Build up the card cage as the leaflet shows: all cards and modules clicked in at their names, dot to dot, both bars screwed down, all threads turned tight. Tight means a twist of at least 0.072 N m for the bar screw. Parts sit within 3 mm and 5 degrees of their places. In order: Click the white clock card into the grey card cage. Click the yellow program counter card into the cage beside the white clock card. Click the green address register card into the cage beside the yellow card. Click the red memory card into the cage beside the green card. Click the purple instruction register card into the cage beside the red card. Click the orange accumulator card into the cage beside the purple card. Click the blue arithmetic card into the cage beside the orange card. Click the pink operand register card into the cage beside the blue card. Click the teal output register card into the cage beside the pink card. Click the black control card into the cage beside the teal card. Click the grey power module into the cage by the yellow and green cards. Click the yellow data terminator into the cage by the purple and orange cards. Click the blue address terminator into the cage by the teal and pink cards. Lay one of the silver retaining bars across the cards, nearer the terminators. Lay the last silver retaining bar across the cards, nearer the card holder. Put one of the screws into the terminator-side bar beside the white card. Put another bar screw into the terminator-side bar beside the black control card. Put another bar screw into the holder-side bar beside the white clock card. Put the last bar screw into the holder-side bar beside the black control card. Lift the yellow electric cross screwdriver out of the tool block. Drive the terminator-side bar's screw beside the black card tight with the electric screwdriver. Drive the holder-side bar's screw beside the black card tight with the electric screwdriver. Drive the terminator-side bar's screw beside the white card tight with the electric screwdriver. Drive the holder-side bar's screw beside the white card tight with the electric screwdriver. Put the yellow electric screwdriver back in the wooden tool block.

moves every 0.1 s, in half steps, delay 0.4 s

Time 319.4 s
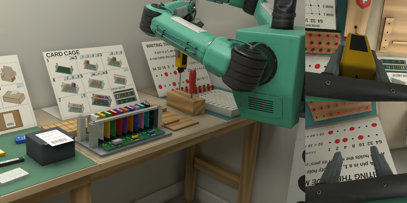C517 R534553735500600500426500432050e623515713 L537579681500600501419500442042e504530593

L499552497
L499554497
L499540497
L501524498
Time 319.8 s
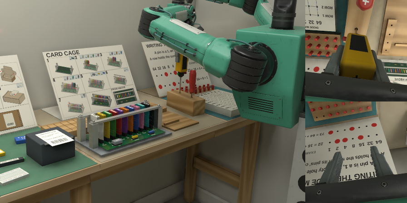C517 R534553735500600500426500432050e623515713 L537584681500600501419500442042e504532594

L501508498
hold
hold
L499496497500500500520
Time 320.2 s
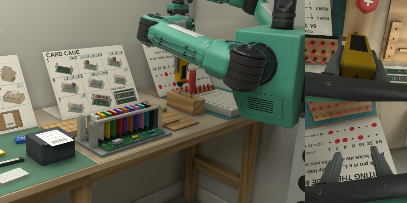C517 R534553735500600500426500432050e623515713 L537596681500600500418500442042e502538594

hold
hold
hold
L502496496
